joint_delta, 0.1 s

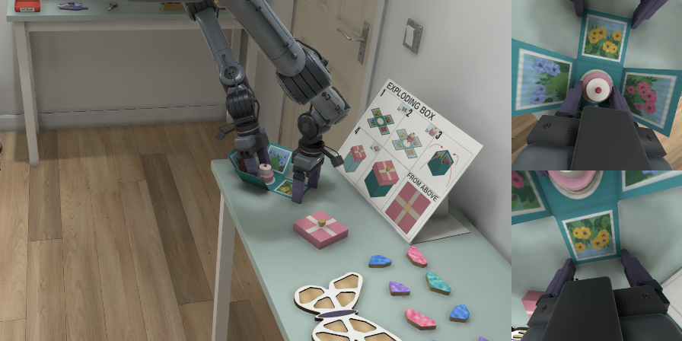R joints 41 17 -86 62 -53 -34 -12, 395 -104 12, 0 0 -100, 73 69 0, 87. L joints 26 24 -93 85 -9 -43 57, 298 -4 18, 28 -30 -91, -73 -69 0, 52. Torso joints 733. Base. Camera -235 -1493 956, 28 81 -51, 96 -28 8

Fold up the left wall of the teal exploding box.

R502510507525483490516498 L498498497494505504499499 B500500500
